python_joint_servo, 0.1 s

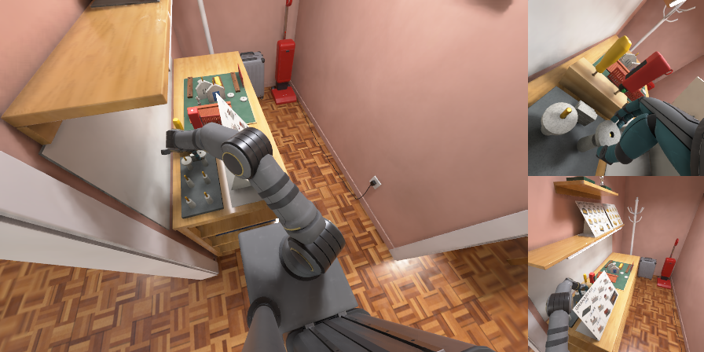R joints -29 49 13 72 -56 49 84, 563 284 111, 0 -4 -100, 97 -25 1, 40, tips 13 11 104, 18 64 105, 4 64 106. Torso joints 576. Base. Head -15 58. Camera 7 142 714, 51 -14 -85, -26 -97 0
arm.servo_j([-0.514, 0.851, 0.221, 1.265, -0.974, 0.859, 1.469])
arm.gripper.move(0.040)
arm.move_thumb(0.013, 0.011, 0.104)
arm.move_index(0.018, 0.064, 0.105)
arm.move_middle(0.004, 0.064, 0.106)
torso.move(0.576)
base.move(0.000, 0.000, 0.000)
head.move(-0.261, 1.011)

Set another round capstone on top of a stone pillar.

arm.servo_j([-0.514, 0.865, 0.220, 1.264, -0.985, 0.851, 1.482])
arm.gripper.move(0.025)
arm.move_thumb(0.013, 0.021, 0.103)
arm.move_index(0.018, 0.059, 0.104)
arm.move_middle(0.004, 0.059, 0.105)
